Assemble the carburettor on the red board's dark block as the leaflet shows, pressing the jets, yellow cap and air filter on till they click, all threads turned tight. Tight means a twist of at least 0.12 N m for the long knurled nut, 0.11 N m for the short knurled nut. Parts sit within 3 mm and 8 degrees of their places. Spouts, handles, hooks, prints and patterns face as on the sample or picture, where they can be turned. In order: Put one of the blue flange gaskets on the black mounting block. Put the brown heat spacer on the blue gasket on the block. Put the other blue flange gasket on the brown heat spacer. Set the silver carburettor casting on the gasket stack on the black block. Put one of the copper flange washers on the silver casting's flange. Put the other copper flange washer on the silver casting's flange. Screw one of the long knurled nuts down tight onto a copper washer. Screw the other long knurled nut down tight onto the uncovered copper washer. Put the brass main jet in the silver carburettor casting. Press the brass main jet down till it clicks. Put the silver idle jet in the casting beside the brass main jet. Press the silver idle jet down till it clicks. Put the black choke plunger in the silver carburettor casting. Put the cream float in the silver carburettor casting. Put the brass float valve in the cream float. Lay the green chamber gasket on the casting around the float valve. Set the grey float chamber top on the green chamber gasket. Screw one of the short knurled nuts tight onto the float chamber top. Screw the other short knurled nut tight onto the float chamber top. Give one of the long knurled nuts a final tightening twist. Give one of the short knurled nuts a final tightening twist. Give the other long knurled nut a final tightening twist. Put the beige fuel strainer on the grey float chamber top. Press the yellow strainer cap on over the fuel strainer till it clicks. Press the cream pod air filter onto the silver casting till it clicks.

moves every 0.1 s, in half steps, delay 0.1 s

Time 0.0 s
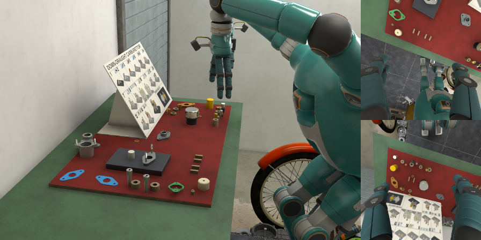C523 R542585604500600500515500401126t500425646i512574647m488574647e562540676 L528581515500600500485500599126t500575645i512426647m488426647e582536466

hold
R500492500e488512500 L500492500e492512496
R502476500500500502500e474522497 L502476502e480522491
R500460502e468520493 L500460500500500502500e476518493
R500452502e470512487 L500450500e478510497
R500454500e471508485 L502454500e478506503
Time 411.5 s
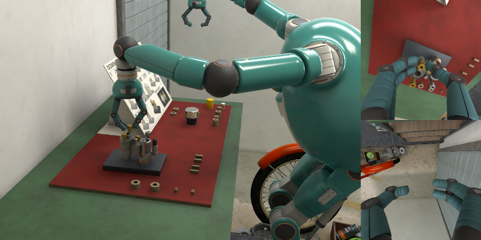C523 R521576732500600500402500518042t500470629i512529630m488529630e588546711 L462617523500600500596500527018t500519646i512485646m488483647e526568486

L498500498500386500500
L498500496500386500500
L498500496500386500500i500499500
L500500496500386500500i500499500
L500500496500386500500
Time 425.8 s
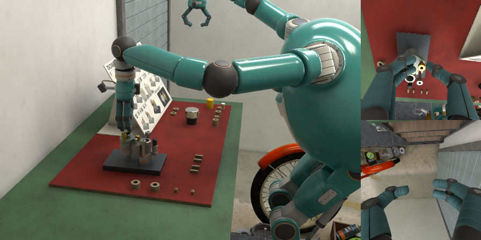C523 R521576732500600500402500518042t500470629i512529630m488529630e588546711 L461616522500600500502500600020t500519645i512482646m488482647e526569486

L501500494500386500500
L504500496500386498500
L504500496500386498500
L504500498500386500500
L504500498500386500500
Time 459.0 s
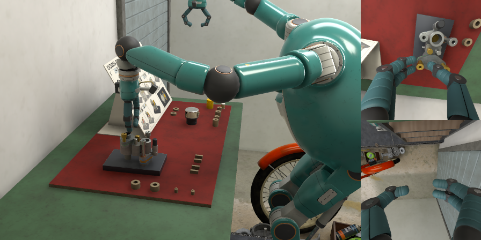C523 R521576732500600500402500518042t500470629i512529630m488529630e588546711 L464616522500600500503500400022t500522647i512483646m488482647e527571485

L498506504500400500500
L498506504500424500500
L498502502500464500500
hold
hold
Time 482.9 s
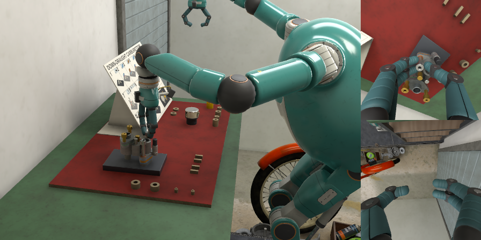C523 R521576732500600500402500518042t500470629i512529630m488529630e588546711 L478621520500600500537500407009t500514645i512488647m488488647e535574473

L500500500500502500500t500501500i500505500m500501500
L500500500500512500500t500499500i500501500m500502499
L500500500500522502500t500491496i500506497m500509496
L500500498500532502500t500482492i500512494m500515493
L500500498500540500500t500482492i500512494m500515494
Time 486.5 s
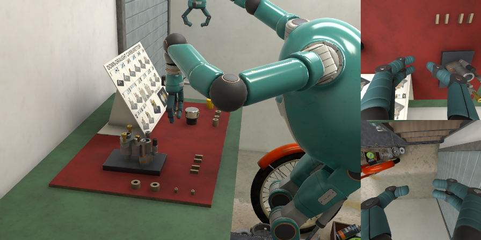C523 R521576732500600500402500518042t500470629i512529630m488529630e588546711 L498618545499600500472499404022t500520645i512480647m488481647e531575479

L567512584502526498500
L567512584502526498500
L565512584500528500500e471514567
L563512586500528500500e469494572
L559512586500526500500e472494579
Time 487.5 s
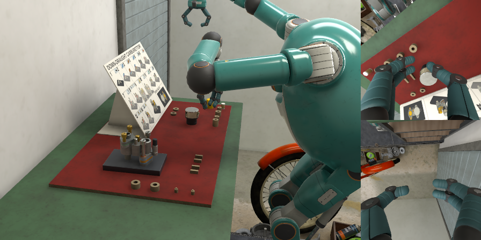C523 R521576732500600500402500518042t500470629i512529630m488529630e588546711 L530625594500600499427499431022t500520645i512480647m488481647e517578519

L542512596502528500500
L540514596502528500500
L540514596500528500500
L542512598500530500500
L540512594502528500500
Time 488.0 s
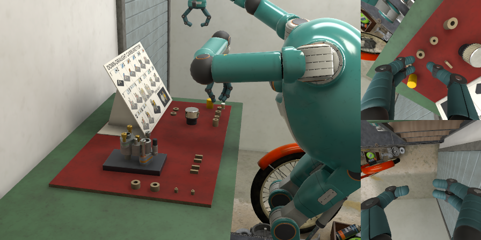C523 R521576732500600500402500518042t500470629i512529630m488529630e588546711 L541629621500600499411500453022t500520645i512480647m488481647e521579547

L537512589502526500500
L527518566502520500500
L516528535502510500500
L505524512
L500512502
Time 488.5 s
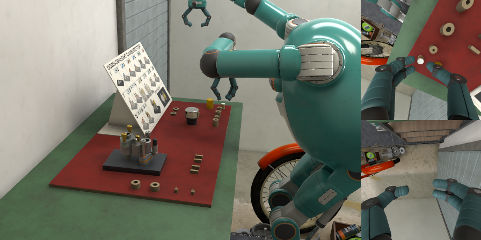C523 R521576732500600500402500518042t500470629i512529630m488529630e588546711 L548634638501600499405500470022t500520645i512480647m488481647e529579566

hold
hold
hold
L496512500500500502500
L492524503
L494528503
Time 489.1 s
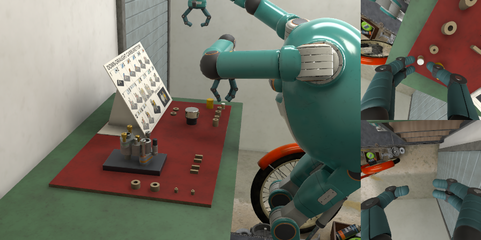C523 R521576732500600500402500518042t500470629i512529630m488529630e588546711 L547636638500600500405500470022t500520645i512480647m488481647e529580566

L496526502
L498518500
hold
hold
hold
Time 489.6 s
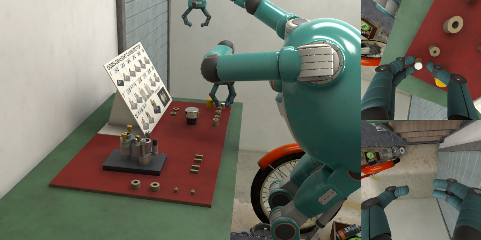C523 R521576732500600500402500518042t500470629i512529630m488529630e588546711 L546641639500600500405500470022t500520645i512480647m488481647e530583566

Lt500496500i500505500m500505500
hold
Lt500496500i500505500m500505500
Lt500496500i500505500m500505500
Lt500496500i500505500m500505500
Lt500496500i500505500m500505500
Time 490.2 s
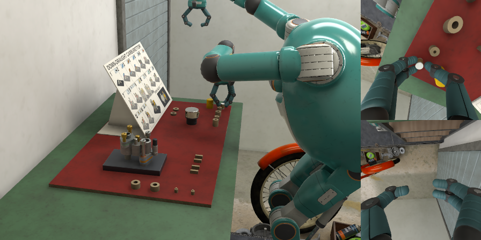C523 R521576732500600500402500518042t500470629i512529630m488529630e588546711 L546641639500600500405500470011t500515645i512486647m488487647e530583566

Lt500495500i500505500m500505500
Lt500499499i500501499m500501499
Lt500496498i500503498m500503498
hold
Lt500495498i500504499m500504499
hold
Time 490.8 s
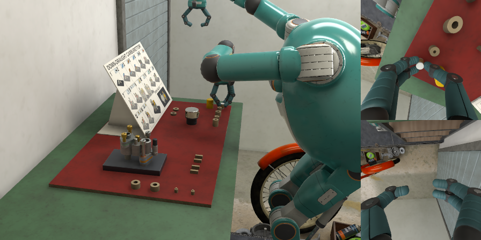C523 R521576732500600500402500518042t500470629i512529630m488529630e588546711 L546641639500600500405500470007t500514645i512489646m488489646e530583566

hold
L500480498
L497458492500502500500
L485452467500504500500
L472456439500506500500
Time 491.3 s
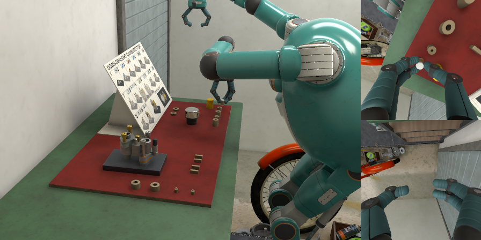C523 R521576732500600500402500518042t500470629i512529630m488529630e588546711 L546635637500600500404500471007t500513645i512489647m488489647e529581566

L463466415500508500500
L460478406500508500500
L458482404498508500500
L458482404498510500500
L458482406500510500500
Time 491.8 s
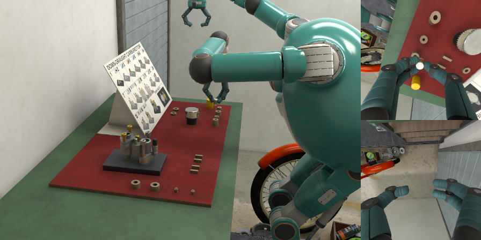C523 R521576732500600500402500518042t500470629i512529630m488529630e588546711 L536627613499600500403499478007t500513645i512489647m488489647e519577544

L458484406498510498500
L458484406498510500500
L458484406498508500500
L458482404498508500500
L458482404500510500500
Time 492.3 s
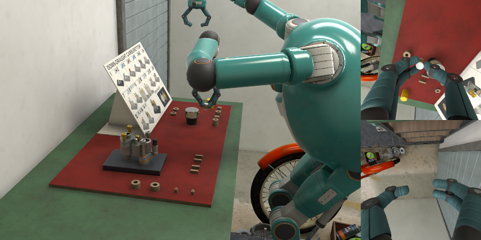C523 R521576732500600500402500518042t500470629i512529630m488529630e588546711 L524623587499600500401499486007t500513645i512489647m488489647e517575517

L458484406500510500500
L458484406498508498500
L458482404498508500500
L458482404498510500500
L458484404498510500500
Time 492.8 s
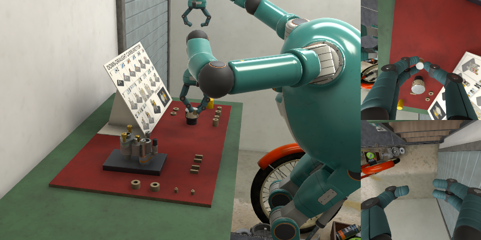C523 R521576732500600500402500518042t500470629i512529630m488529630e588546711 L513618561500600500400500495007t500513645i512489647m488489647e524570490

L456482406500508500500
L450484409500508500500
L443484413498510500500
L430486427498510500500
L419486438498510500500
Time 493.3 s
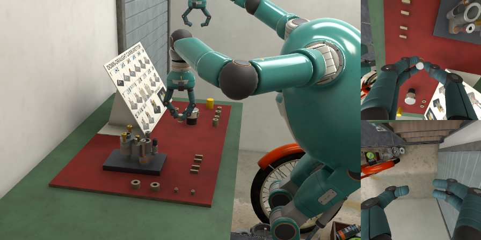C523 R521576732500600500402500518042t500470629i512529630m488529630e588546711 L500613536500600500400500504007t500513645i512489647m488489647e535565473

L410488447498508502500e495492507
L405490454498508502500e484494520
L405490457500510502500
L405490457500510502500
L409492459498508500500
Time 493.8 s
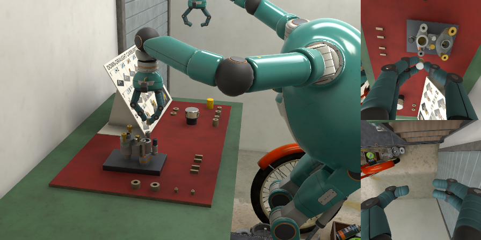C523 R521576732500600500402500518042t500470629i512529630m488529630e588546711 L475610522500600500401500512007t500513645i512489647m488490647e533563475

L418496464498506500500
L448512479498504502500
L479526492
L494520499
hold
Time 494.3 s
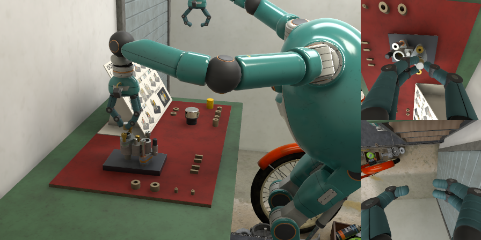C523 R521576732500600500402500518042t500470629i512529630m488529630e588546711 L461612515500600499401500516007t500513645i512489647m488490647e527565484

L500502502
hold
hold
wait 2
L502504502502502498500
L504506502503502494500
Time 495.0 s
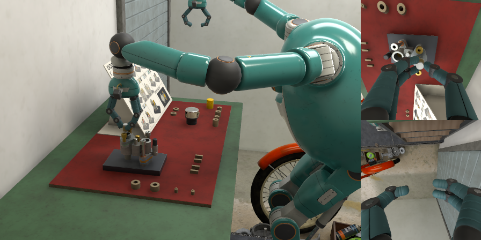C523 R521576732500600500402500518042t500470629i512529630m488529630e588546711 L460613515500600499401500516007t500513645i512489647m488490647e527565484

L504506500503500494500
L502504500
L502506500500500498500
L502508500
L500508500
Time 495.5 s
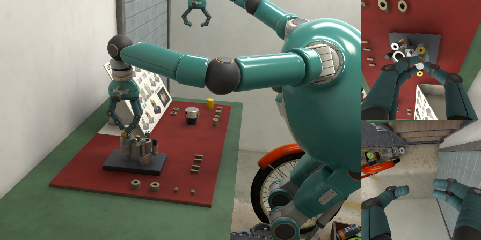C523 R521576732500600500402500518042t500470629i512529630m488529630e588546711 L461614515503600501401503517007t500513645i512489647m488490647e527566485

L500508500
L500508500
L500506500
hold
L500502500
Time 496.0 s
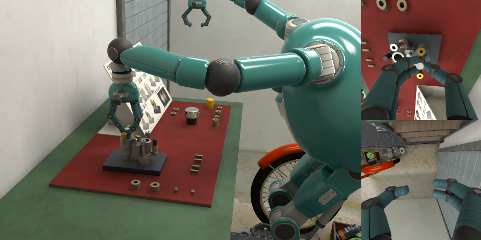C523 R521576732500600500402500518042t500470629i512529630m488529630e588546711 L461616515504600500402503517007t500513645i512489647m488490647e527567485

hold
hold
Lt500498499i500502499m500502499
Lt500501500i500501500m500501500
Lt500502500i500498500m500498500
Lt500503500i500497500m500497500
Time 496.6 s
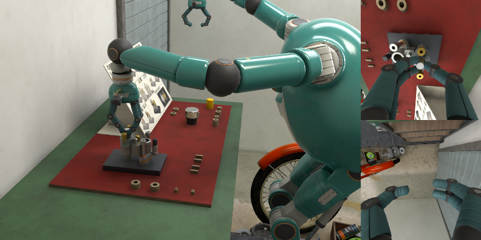C523 R521576732500600500402500518042t500470629i512529630m488529630e588546711 L461617515504600500402503517008t500515645i512489647m488489647e527567485

Lt500503500i500496500m500496500
hold
Lt500501500
Lt500499500
Li500499500m500499500
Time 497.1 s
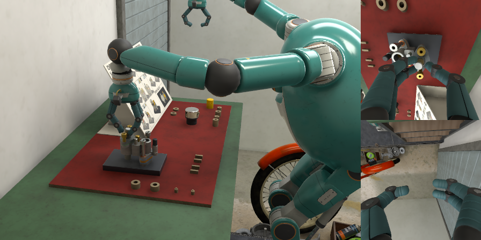C523 R521576732500600500402500518042t500470629i512529630m488529630e588546711 L461617515504600500402503517015t500518645i512485647m488486647e527567485

hold
hold
hold
hold
Lt500503500i500496500m500495500
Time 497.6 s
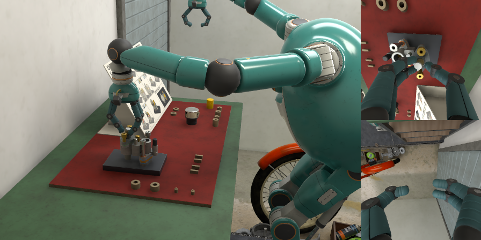C523 R521576732500600500402500518042t500470629i512529630m488529630e588546711 L461617515504600500402503517015t500517645i512484647m488485647e527567485

Lt500504500
Lm500496500
hold
hold
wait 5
L500480504t500506500i500495500m500494500
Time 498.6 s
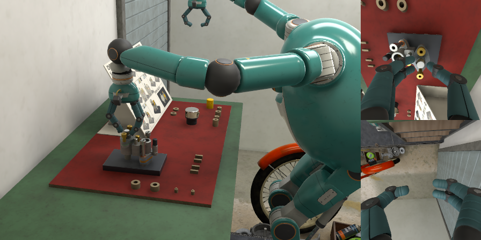C523 R521576732500600500402500518042t500470629i512529630m488529630e588546711 L461617515504600500402503517023t500520645i512480647m488480647e527567485

L503462512t500507500i500494500
L516470541m500494500
L527490572
L533504591
L534510597500502500500
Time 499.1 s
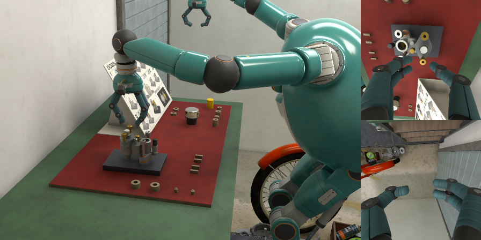C523 R521576732500600500402500518042t500470629i512529630m488529630e588546711 L465611524503600500401503517035t500527645i512475647m488474647e526565486

L536512597
L536512597
L536512597500500502500
L536514597
L536514597502502500500
